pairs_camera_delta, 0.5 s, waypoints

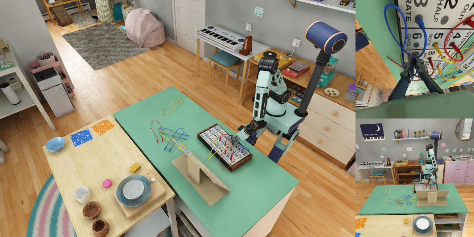R 397 156 1643, -33 43 84, -64 55 -54, 7. Base. Camera 1342, -6 -73 -68

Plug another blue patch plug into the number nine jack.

position x=+1 y=+0 z=+1 rotation rx=-0.1 ry=+0.4 rz=-0.4 grip=+11 | base forward=+0 left=+0 turn_left=+0.0
